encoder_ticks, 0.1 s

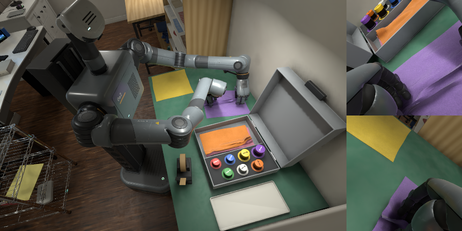R joints 80 8 -85 75 94 -49 -27, 459 226 780, 4 -12 -99, -25 96 -13, 20, tips 17 29 124, 25 68 125, 6 65 125, -13 40 67. L joints 35 39 -20 77 72 -84 -57, 615 273 780, -3 13 -99, -25 96 13, 23, tips 17 -27 123, 26 -69 125, 6 -66 124, -13 -40 67. Torso joints 592. Base. Camera 476 -449 1599, -22 55 -80, 97 19 -13
2959,2138,1076,2900,3118,1489,1735,20,17,29,124,25,68,125,6,65,125,-13,40,67,2445,2497,1823,2925,2867,1091,1395,23,17,-27,123,26,-69,125,6,-66,124,-13,-40,67,592,0,0,2048

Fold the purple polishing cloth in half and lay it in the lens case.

2954,2148,1074,2906,3118,1486,1730,19,17,29,124,25,66,125,6,65,125,-13,40,67,2442,2501,1823,2917,2867,1089,1385,23,17,-27,123,25,-68,125,6,-66,124,-13,-41,67,591,0,0,2048
